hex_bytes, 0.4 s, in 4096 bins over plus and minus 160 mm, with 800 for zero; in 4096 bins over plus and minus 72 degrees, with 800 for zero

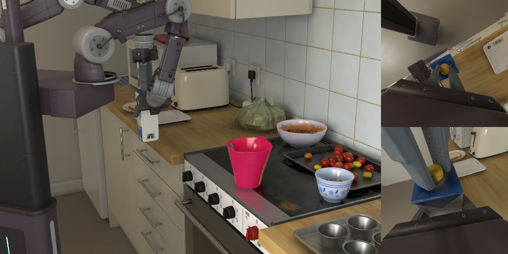R -180 503 1810, -30 55 78, 93 -1 37, 67. L -171 399 1792, 0 100 1, 35 -1 94, 26. Camera 636, -1 30 95, 100 2 0

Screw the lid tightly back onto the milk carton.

8008008008008008007B98068058017FC7FFCBCFF6
